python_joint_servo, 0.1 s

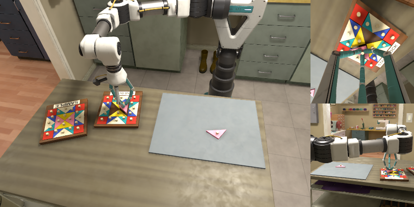R joints 104 70 -94 80 -88 95 0, 551 -464 54, 0 0 -100, -98 -18 0, 7, tips 0 -9 199, 9 6 199, -8 5 199. Torso joints 289. Base. Camera 1143 -126 758, -65 -21 -73, -23 97 -7
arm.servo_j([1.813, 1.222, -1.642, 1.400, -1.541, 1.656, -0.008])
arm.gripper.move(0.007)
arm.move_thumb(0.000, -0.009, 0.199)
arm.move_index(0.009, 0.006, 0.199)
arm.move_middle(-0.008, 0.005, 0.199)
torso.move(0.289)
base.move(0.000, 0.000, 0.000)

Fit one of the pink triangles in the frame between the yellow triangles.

arm.servo_j([1.803, 1.223, -1.644, 1.400, -1.541, 1.644, -0.018])
arm.gripper.move(0.000)
arm.move_thumb(0.000, -0.002, 0.197)
arm.move_index(0.000, 0.000, 0.195)
arm.move_middle(0.002, 0.001, 0.196)
